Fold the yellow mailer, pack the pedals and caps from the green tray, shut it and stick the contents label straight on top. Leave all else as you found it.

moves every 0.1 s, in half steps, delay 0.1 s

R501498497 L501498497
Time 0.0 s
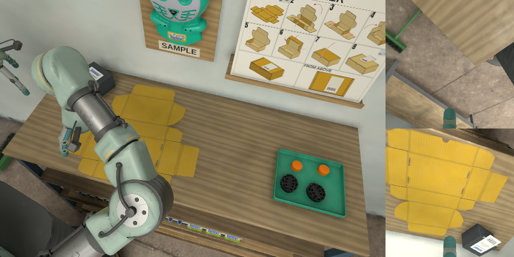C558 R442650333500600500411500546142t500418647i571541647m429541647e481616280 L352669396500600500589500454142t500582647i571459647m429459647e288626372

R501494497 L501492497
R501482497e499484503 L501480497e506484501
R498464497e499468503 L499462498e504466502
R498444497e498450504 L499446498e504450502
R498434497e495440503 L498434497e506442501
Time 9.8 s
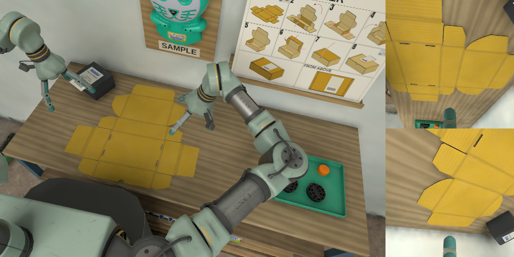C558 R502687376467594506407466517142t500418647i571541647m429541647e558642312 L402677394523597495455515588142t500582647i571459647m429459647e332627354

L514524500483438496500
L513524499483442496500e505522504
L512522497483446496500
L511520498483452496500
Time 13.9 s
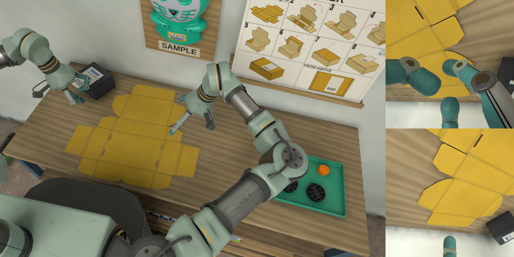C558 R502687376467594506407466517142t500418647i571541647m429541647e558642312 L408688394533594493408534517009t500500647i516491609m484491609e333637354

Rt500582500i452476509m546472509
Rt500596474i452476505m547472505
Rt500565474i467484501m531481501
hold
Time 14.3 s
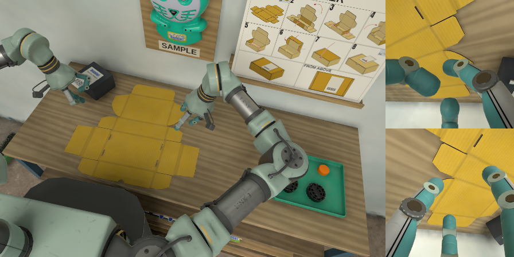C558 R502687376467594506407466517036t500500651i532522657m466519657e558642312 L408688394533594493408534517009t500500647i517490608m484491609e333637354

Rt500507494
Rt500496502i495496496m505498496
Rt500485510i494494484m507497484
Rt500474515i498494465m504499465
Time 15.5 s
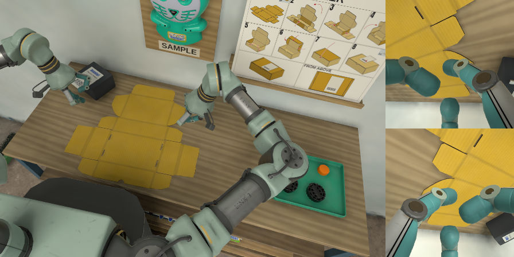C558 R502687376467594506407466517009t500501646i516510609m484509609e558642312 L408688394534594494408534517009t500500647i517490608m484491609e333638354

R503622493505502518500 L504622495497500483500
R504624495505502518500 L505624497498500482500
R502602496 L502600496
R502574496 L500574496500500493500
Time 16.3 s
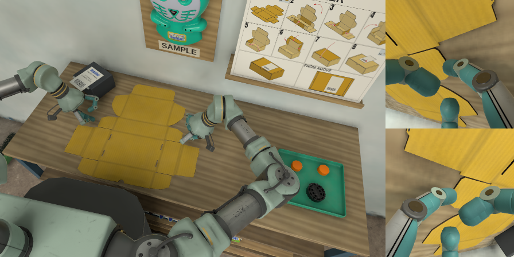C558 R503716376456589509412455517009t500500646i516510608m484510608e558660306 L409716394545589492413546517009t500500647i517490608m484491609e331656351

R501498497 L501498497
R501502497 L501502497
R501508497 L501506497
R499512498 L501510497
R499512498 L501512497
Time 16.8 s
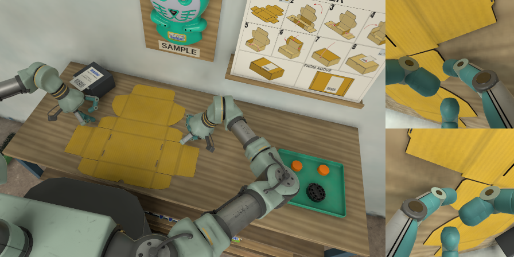C558 R503717376456589509412455517009t500500646i516510608m484510608e558660306 L409717394545589492413546517009t500500647i517490608m484491609e331657351

R499510498 L501512497
R501510497 L499512498
R499512498 L499512498
R501512497 L499512498
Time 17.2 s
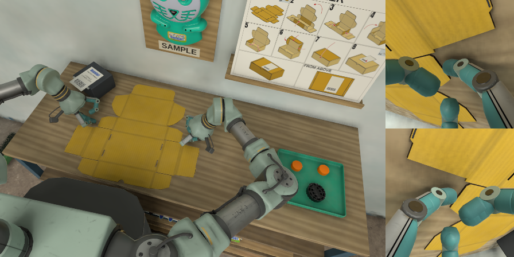C558 R503719376456589509412455517009t500500646i516510608m484510608e558662306 L409719394545589492413546517009t500500647i517490608m484491609e331658350

R499512498 L501512497
R499498498 L501498497
Rt500497502 Lt500504503
R499494498t500496503 Lt500505503
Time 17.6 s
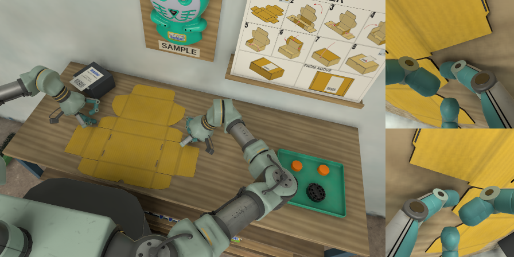C558 R503720376456589509412455517011t500502645i516510608m484510608e558663306 L409720394545589492413546517011t500497645i517490608m484491609e332659350

Rt500496502 Lt500505503
hold
Rt500496502 L499498498t500505503
Lt500506503
R496500500500498500500 L505500497
R488502503 L511502495498498501500
R480502506t500496502 L520502494t500506503
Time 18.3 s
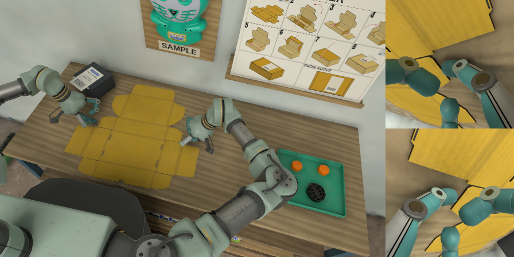C558 R503720376456589509412455517009t500501646i516510608m484510608e557662307 L410720394545589492413546517010t500499646i517490608m484491609e332658351

R475502506 L525502494
R479502504 L522502493
R484502501 L516502495
R490502499
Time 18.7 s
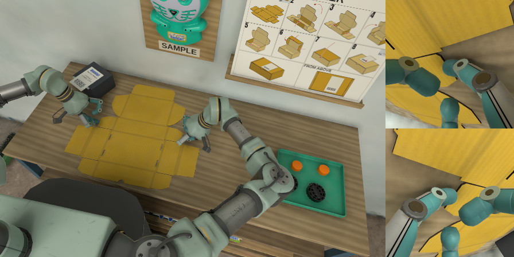C558 R499720377456589508412455516009t500501646i516510608m484510608e556663308 L413720393545589492412546516009t500500647i517490608m484491609e334659352

Rt500496503
hold
hold
R490496499 L507496496
R488488500 L510488496
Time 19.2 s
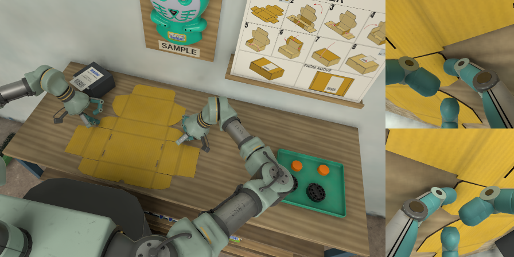C558 R499719377456589509412455516009t500500647i516510608m484510608e556663309 L413719393545589492412545516010t500501647i517490608m484491609e334659352

R486478500t500497501 L513478494
R486472500t500499500 L513472494t500501500
R483466499 L516464492t500498499
R478460499t500504498 L519460493
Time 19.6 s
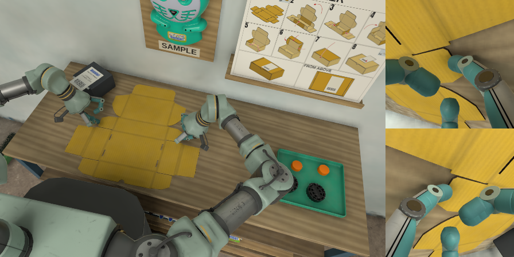C558 R498717377456589508412455517013t500494650i516510608m484510608e556661309 L414717393544589491412545516014t500507650i517490608m484491609e334657352

R472460501 L525458491t500495498
R471462502t500506497 L528464492t500494497
R473476503 L524476492t500492496
R479488501t500510496 L517488494t500488495
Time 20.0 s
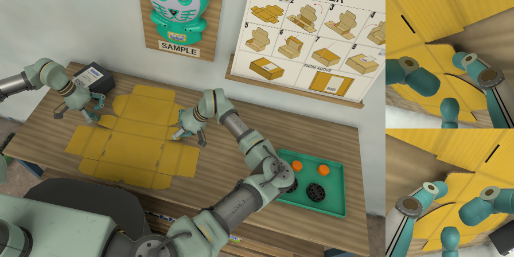C558 R495711378457590509412456517017t500488652i516510608m484510608e556658311 L417710392544590492412545516018t500513652i517490608m484491609e335654354

Rt500512495 L513498494t500486494
Rt500514494 Lt500485493
Rt500514493 Lt500485493
Rt500515492 Lt500487493
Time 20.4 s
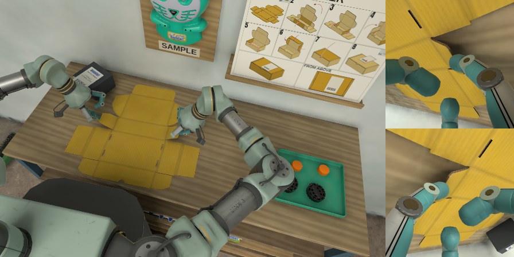C558 R495708378457590509412456517013t500494649i516510608m484510608e555657312 L418708392544590492412545516010t500502647i517490608m484491609e336653354

Rt500513493 Lt500492496
Rt500507496 Lt500496498
Rt500503498 Lt500498500
Rt500499501 Lt500502502
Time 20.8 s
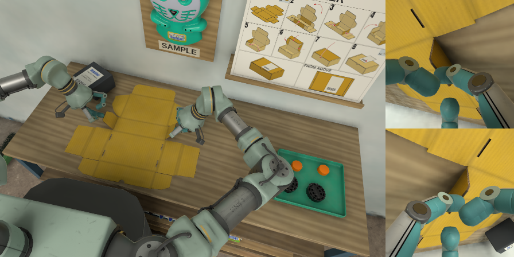C558 R494709378456589508412455516016t500511639i516510608m484510608e555658312 L419709392545589491412545516017t500488639i517490608m484491609e336654354

Rt500497503 Lt500505504
Rt500495504 Lt500507505
Rt500493505 Lt500509506
Rt500492506 Lt500510507
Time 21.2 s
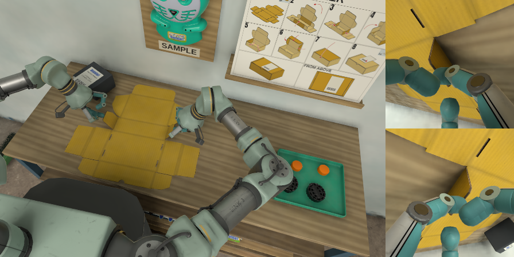C558 R493709378456589509412455516017t500512639i516510608m484510608e555658312 L419709392545589492412546516017t500488639i517490608m484491609e336654354

Rt500491507 Lt500511507
Lt500509506
Rt500491506 Lt500510507
Rt500490507 Lt500512507
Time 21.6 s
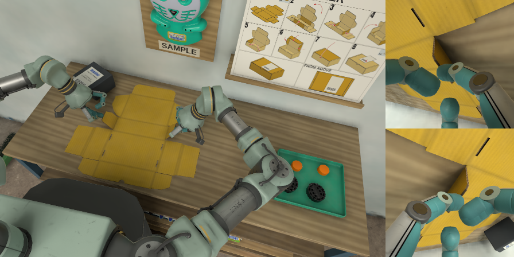C558 R494708378455589509412455516015t500508642i516510608m484510608e555658312 L419708392545589492413546516014t500493642i517490608m484491609e336654354

Rt500488507 Lt500513508
Rt500487508 Lt500513507
Rt500487508 Lt500513507
Rt500486507
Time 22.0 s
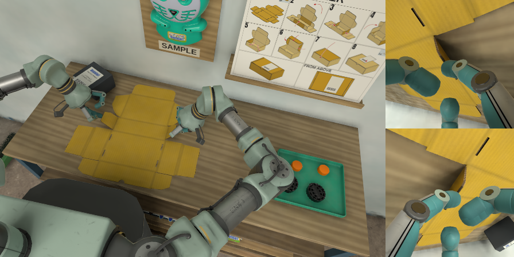C558 R494708378456589509412455516012t500504644i516510608m484510608e555658312 L418708392545589492412546516009t500499646i517490608m484491609e336653354

Rt500488506
R496512498t500491504 L502510496500502500500t500501500
R519506493 L478504502t500497499
R540502477t500502499 L454502494t500495498
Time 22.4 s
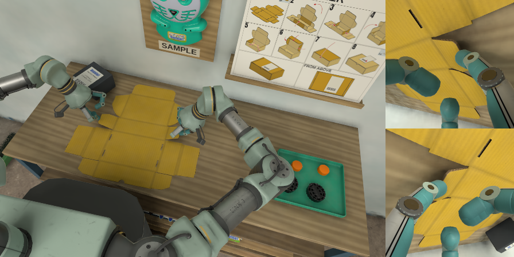C558 R495709378456590508412455517019t500486653i516510608m484510608e555658311 L418709392544590492412545516020t500516653i517490608m484491609e336654354

R539504445t500508497 L443506462t500489495
R519510410t500510495 L450510420t500488495
R495512383t500510495 L462512387
R483514371 L466512375t500495498
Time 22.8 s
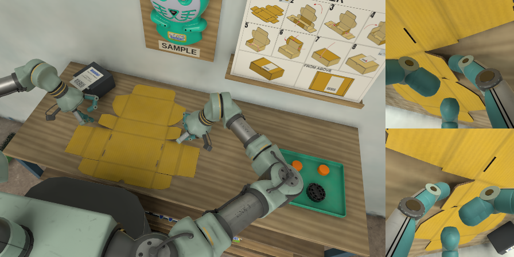C558 R500710371456589508412455516013t500494650i516510608m484510608e561658304 L410710387544589492412545516012t500505649i517490608m484491609e328654349

R478512367t500503498 L470512370
R479512369 L471512372
R479512369 L471512372
R479516381 L474516384
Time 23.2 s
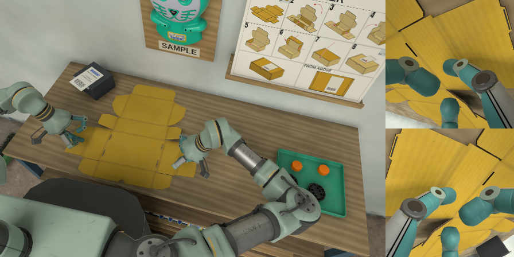C558 R497713348456589509412455516009t500500647i516510608m484510608e568660289 L405713365544589492412545516009t500500647i517490608m484491609e316655338

R483530421 L486528421e475506468
R489538464 L498536463
R491534494 L506532491
R489520502498500501500 L512522500
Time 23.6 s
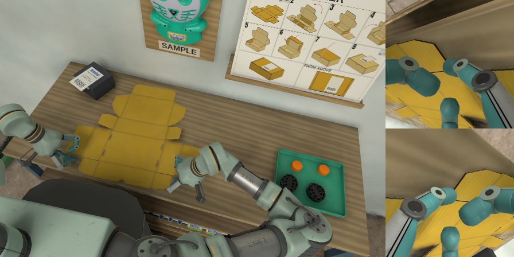C558 R494717332456589509412455516009t500500646i516510608m484510608e571661279 L402717350545589492412545516009t500500647i517490608m484491609e310656331

R483506503 L517508497
R479500501 L519502493
R481500500t500498502 L516500492t500503501
R487500501t500497502 L511500495
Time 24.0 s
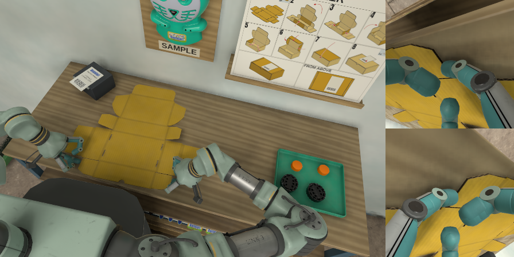C558 R492720333455589508413454516010t500502645i516510608m484510608e570663281 L404720350545589492412545516011t500498646i517490608m484491609e312658332

Rt500497502 L510500496t500503501
hold
Rt500498502
Lt500501501
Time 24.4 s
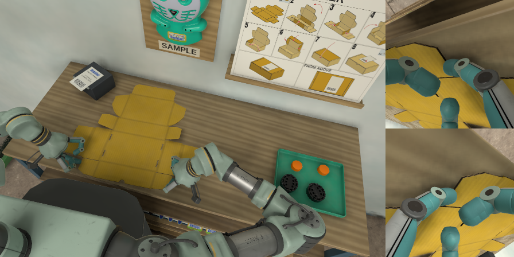C558 R491719333456589508412455517009t500500646i516510608m484510608e569664282 L405719350544589492412545516010t500501646i517490608m484491609e312659333

hold
R493502500 L505500497
R490494499 L507494496t500500501
R487484501 L510484496
R484476501 L511476495t500499501
R484470501 L515470493
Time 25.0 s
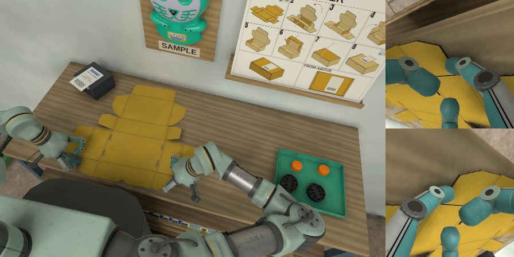C558 R490718333456589508412455517012t500495650i516510608m484510608e569663283 L406718349544589492412545516012t500505649i517490608m484491609e313658334

R481466500 L517464494t500495498
R478462502e495488527 L522460493t500492497
R473462503t500509496 L526460493t500490495
R472466504t500511495 L528468492t500488494
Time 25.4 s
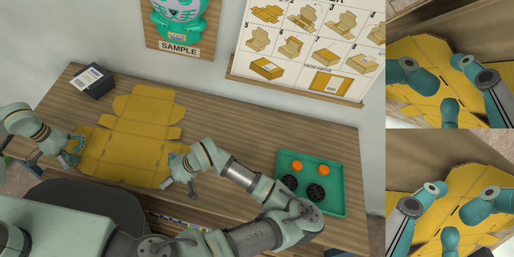C558 R488713334456589508412455517017t500488652i516510608m484510608e569662285 L407712349544590492412544516016t500510652i517490608m484491609e314657335

L524480492t500485493
R481490500t500515493
R486500500t500516492 Lt500484492
Rt500517492 Lt500484491
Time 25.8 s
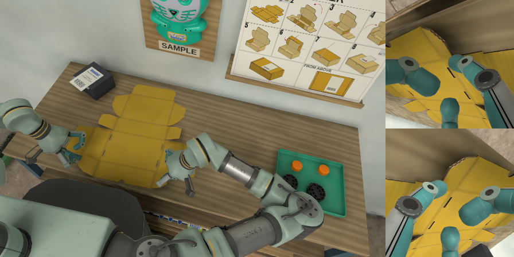C558 R486709334457590508412456517017t500488652i516510608m484510608e568660288 L409708349543590492411544516012t500505650i517490608m484491609e315655338

Rt500517492 Lt500489493
Rt500515492 Lt500496498
Rt500501500 Lt500506503
R507494496t500495503 L492496498t500509505
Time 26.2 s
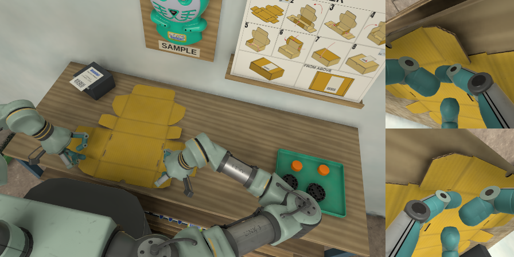C558 R485710334455589508412455517014t500508642i516510608m484510608e568661289 L411710348544589491412545516016t500490641i517490608m484491609e316657338

R534492490500498500500t500493504 L468496501500498500500t500509505
R555498489 L461498513
R556518491500498500500t500498501 L499502529502498506500e512492516
R537536495 L556504543502498511500
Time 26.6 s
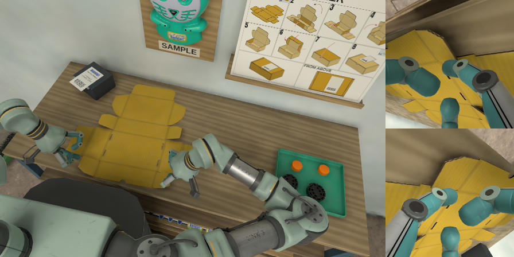C558 R490709333455589507412455516010t500501646i516510608m484510608e570659285 L406709350544589492412545515009t500499646i517490608m484491609e313655335

R519536500 L601504552502500515500
R508526502 L620506555503500517500
R503514501 L621514546503500517500
R498514497 L614524535504500514500
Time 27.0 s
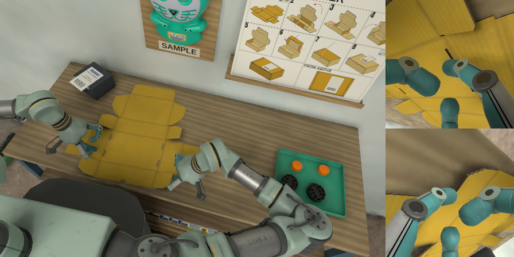C558 R494715333455589507412454515009t500500647i516510608m484510608e571660280 L423711359536593493409537516009t500500646i517490608m484491609e328657349

R495522496 L594536521504498510500
R489526498 L569540511504500507500
R478518502 L537536503
R467502504 L513526499501500502500
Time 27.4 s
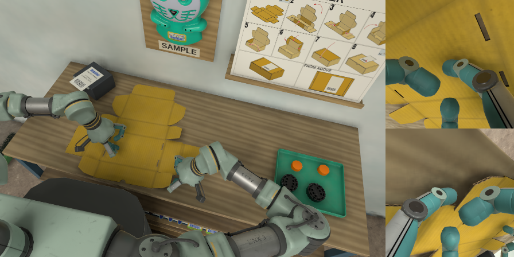C558 R493720333455589507412454515010t500501646i516510608m484510608e570662281 L439718363530595495406530517009t500500646i517490608m484491609e351661359

R459480507 L499514498
R452462507
R440446510 Lt500504503
R425444512 Lt500505504
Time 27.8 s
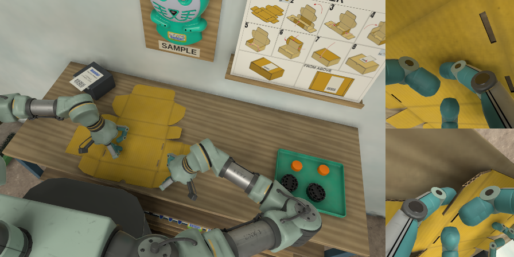C558 R485715335455589508412455515009t500499647i516510608m484510608e567664288 L439720363530595495406530516012t500496644i517490608m484491609e352662359

R410462514e452514589 Lt500506504
R405490518e445522589 Lt500508505
R414524514 Lt500509505e501498502
R434542511t500502499
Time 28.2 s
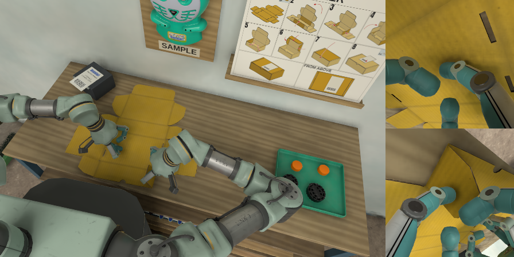C558 R471711337455589507412455515010t500499647i516510608m484510608e561665299 L439720363530595495406530516012t500496644i517490608m484491609e352662359

R463542505 Lt500510506
R494520499t500501499 Lt500511506
R537478491 Lt500512506
R575448488 Lt500513506
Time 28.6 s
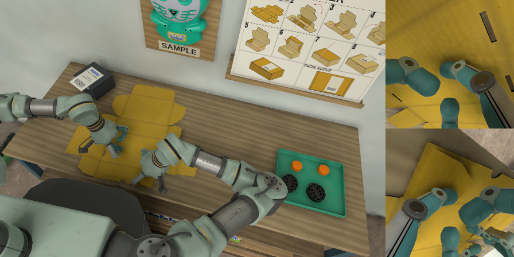C558 R465717338455589507412455515010t500502646i516510608m484510608e555671305 L439719363530595495406531516012t500496645i517490608m484491609e352661359

R602442490t500499501 Lt500513507
R606460504t500499501 Lt500514507
R592484544 Lt500514507
R573498586 Lt500514507
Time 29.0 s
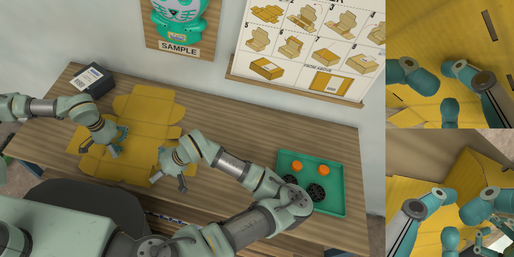C558 R484708339455589508412454515009t500500647i516510608m484510608e566661292 L440719363530595495406531516011t500498645i517490608m484491609e352661359

R560506614 Lt500515507
R554508620
R554508620
R552512616 Lt500516508
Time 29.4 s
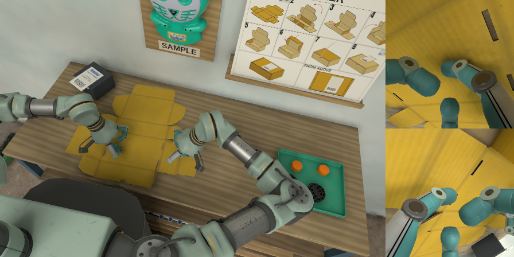C558 R495710359455589507412454515009t500500647i516510608m484510608e563660299 L440719363530595495406531516011t500498645i517490608m484491609e352661359

R545524609
R533538593 Lt500517508
R516548559 L496510498
R500544526 Lt500517508
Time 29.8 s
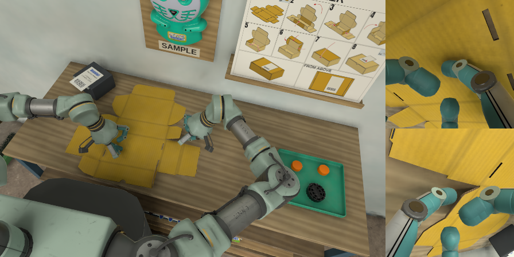C558 R502716376455589507412454515009t500500647i516510608m484510608e557661308 L440719363531595495406531516010t500498646i517490608m484491609e352661359

R480528506 Lt500518508
R467506504
R459482507 Lt500519508
R452464507
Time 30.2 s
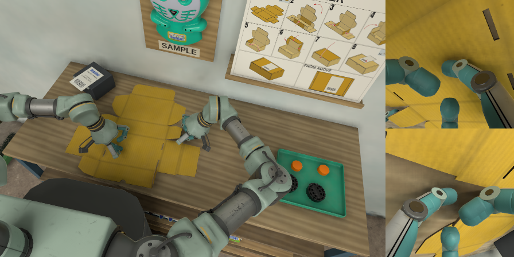C558 R498719377455589507412455515009t500501647i516510608m484510608e555663309 L440719363531595495406531516010t500498646i517490608m484491609e352661359

R440444510e481476533
R425444512e472478541 Lt500519508
R408462515e458488550
R404492516 Lt500519508
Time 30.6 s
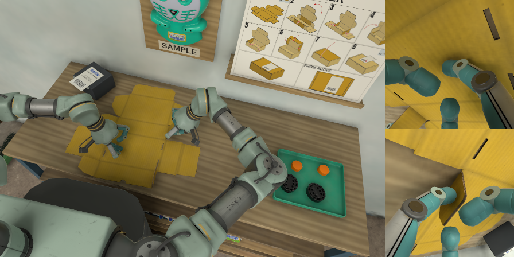C558 R488711379455589508412455515009t500499647i516510608m484510608e552660314 L440719363531595495406531516010t500499646i517490608m484491609e352661359

R413524515 Lt500520508
R434542511t500501499
R461542506
R493518500t500501499
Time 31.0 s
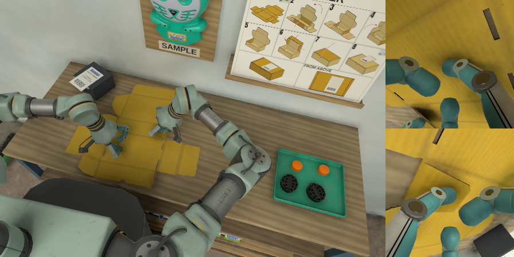C558 R474715382455589507412455515009t500500647i516510608m484510608e544663322 L440719363531595495406531517010t500499646i517490608m484491609e352661359

R537478491 Lt500521508
R576448485
R605442476t500499501
R615460465
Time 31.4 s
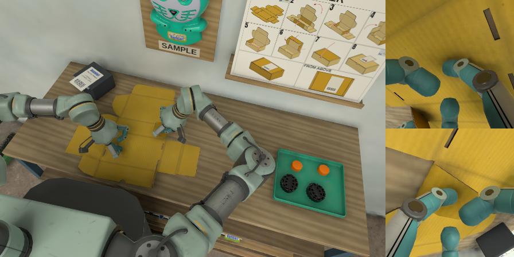C558 R481712381455589508412455515010t500501646i516510608m484510608e546662320 L440719363531595495406531517009t500500646i517490608m484491609e352661359

R612480446
R605494427
R598504412
R592508406
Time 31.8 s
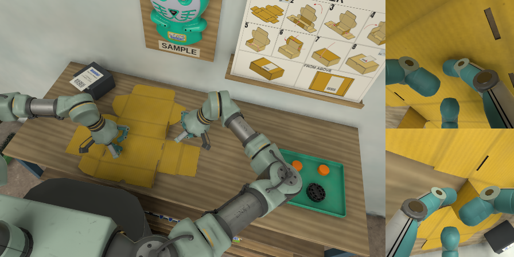C558 R503709369455589508412455515009t500500647i516510608m484510608e562657302 L440719363531595495406531517009t500500646i517490608m484491609e352661359

R580512398 Lt500519508
R565512400
R543510421
R525506449
